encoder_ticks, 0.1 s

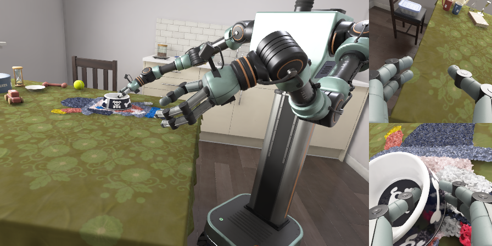R joints -9 63 46 137 -29 27, 449 -781 41, 79 -17 -59, -34 -92 -19, 30, tips 0 -22 145, 12 20 146, -12 29 146. L joints 48 3 72 40 -73 65, 768 128 279, 64 -57 -52, -56 -80 20, 52, tips 0 35 145, 12 -34 146, -12 -34 146. Torso joints 668. Camera 1040 491 417, -63 -70 -34, -77 64 10
1945,2769,2568,3605,1718,2355,30,0,-22,145,12,20,146,-12,29,146,2589,2085,2864,2505,1218,2784,52,0,35,145,12,-34,146,-12,-34,146,668

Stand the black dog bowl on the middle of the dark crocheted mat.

1872,2826,2627,3658,1741,2385,67,0,-46,145,12,42,146,-12,49,146,2589,2085,2865,2505,1218,2784,52,0,35,145,12,-34,146,-12,-34,146,668
